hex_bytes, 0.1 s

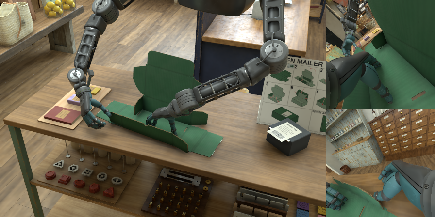R -232 883 1201, 80 57 -19, -32 13 -94, 41, tips 15 19 125, 21 75 125, 4 75 125, -12 76 121. L 8 921 1185, -2 100 4, 85 4 -52, 93, tips 17 10 123, 21 -96 127, 5 -99 124, -13 -102 122. Base. Camera 1776, 1 57 82, 100 -1 0

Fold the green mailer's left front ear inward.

81877384C80080080091E8008008008008008008008008008008008008008008008008008003247FB8247F98007F07FE800800800800800800800800800
